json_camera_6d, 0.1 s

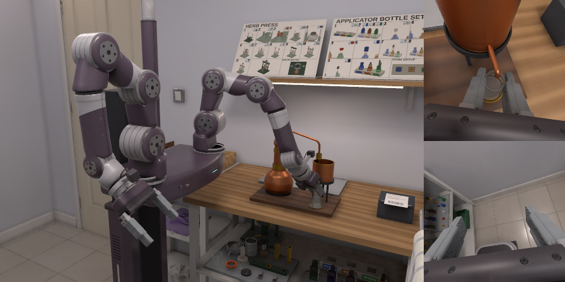R -128 215 863, 70 71 -7, -50 41 -76, 94. L 416 197 1368, 58 60 55, 56 20 -80, 28. Base. Camera 591, 0 -97 -23
{"right": {"position": [-0.128, 0.215, 0.863], "rotation": [0.516, -0.568, -0.641, -0.496, 0.412, -0.765], "gripper": 0.094}, "left": {"position": [0.416, 0.197, 1.368], "rotation": [0.588, -0.778, 0.221, 0.561, 0.195, -0.804], "gripper": 0.028}, "base": [0.000, 0.000, 0.000]}

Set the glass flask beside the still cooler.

{"right": {"position": [-0.128, 0.215, 0.863], "rotation": [0.516, -0.569, -0.640, -0.495, 0.411, -0.765], "gripper": 0.094}, "left": {"position": [0.416, 0.196, 1.367], "rotation": [0.588, -0.778, 0.222, 0.561, 0.194, -0.804], "gripper": 0.046}, "base": [0.000, 0.000, 0.000]}
